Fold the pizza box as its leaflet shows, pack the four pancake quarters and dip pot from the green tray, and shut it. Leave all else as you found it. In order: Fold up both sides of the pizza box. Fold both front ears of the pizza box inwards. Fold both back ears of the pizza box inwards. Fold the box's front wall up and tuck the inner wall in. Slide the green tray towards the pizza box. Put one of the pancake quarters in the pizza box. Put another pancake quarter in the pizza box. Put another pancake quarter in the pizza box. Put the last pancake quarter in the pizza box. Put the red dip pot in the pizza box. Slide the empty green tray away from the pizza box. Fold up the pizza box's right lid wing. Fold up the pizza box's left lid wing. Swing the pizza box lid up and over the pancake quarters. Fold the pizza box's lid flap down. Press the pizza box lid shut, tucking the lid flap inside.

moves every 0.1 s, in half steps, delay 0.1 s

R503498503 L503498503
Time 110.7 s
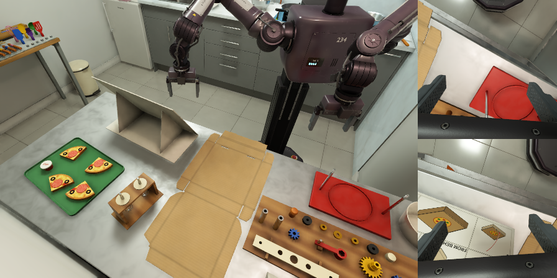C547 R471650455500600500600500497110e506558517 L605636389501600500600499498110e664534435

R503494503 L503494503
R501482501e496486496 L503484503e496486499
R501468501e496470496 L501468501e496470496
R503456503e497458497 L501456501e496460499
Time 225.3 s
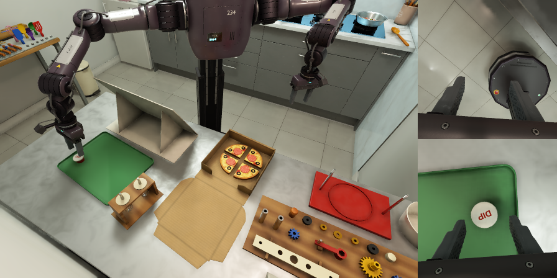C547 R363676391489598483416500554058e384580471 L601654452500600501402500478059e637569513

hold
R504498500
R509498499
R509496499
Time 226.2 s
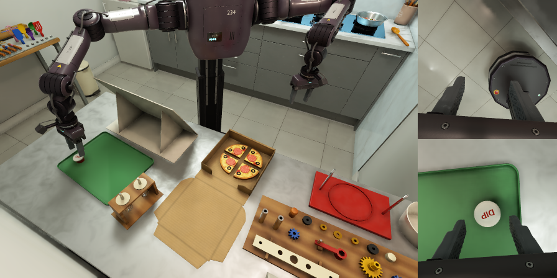C547 R364676390489598483416500554058e384580471 L601654452500600500402500478059e637569513

R495540492
R497532497498500499497
R499514497
R500502504500500500497
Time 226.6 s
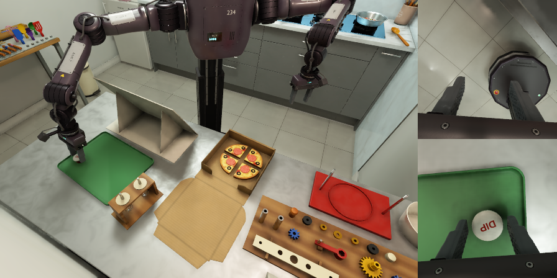C547 R363684388489598482415500553053e386582466 L601654452500600501402500478059e637569513

hold
R502496501499500502497
hold
R502498501500500500497
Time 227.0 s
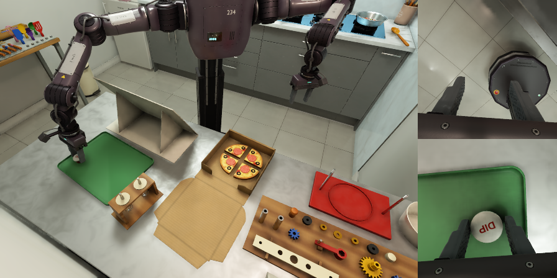C547 R363685388488598482415500553047e386582466 L601654452500600500402500478059e637569514

R501498503
R500498504500500500497
hold
R501496503500500500497
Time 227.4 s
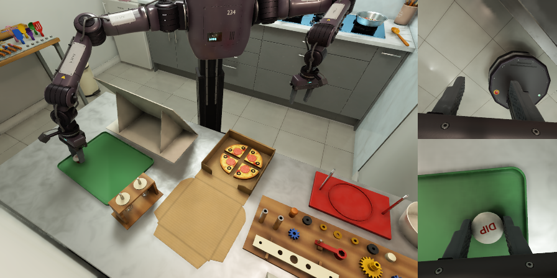C547 R363685388488598482415500553042e386582465 L601654452500600501402500478059e637569513

hold
hold
hold
R501482503
R503460503
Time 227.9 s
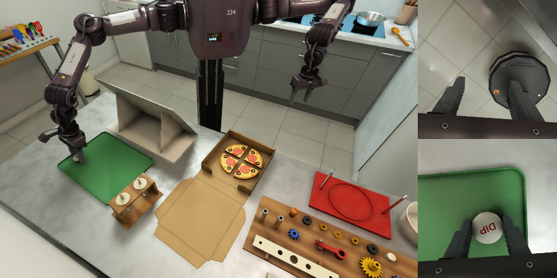C547 R362685388489598483415500553040e386582465 L601654452500600500402500478059e637569513

R508424501
R519398496500504500500
R546402481500508500500
R575420466500512500500
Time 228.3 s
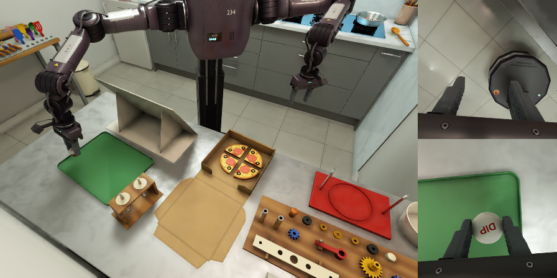C547 R364670388488598482416500554040e384580470 L601654452500600500402500478059e637569513

R594434457501514498500
R599442459503516499500
R602448462502516501500
R605452465500516500500e537472443
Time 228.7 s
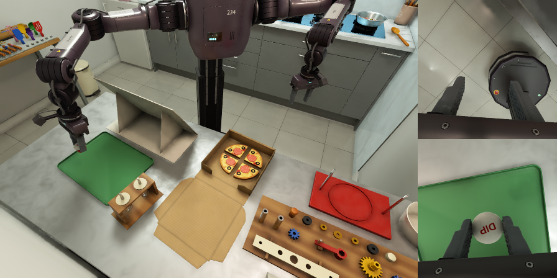C547 R383655379487598484422500563040e388577463 L601654452500600501402500478059e637569513

R609458471501518498500e544464442
R613462474501518498500e551458440
R614468477500518500500e558448443
R616476482500518500500e567448442
